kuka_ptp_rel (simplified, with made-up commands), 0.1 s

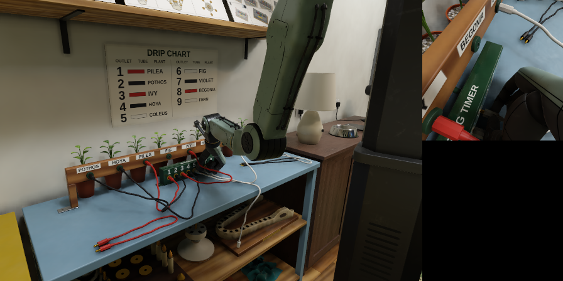R joints 31 10 82 -9 -74 87, 554 -283 802, 44 29 -85, -25 -87 -43, 0, tips 21 45 128, 24 70 130, 8 54 76, -13 52 68. Torso joints 744. Base. Camera -109 573 1263, 56 -78 -28, -81 -59 1

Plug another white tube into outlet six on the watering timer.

PTP_REL {A1 0.04, A2 0.03, A3 -0.05, A4 0.03, A5 0.02, A6 -0.04}
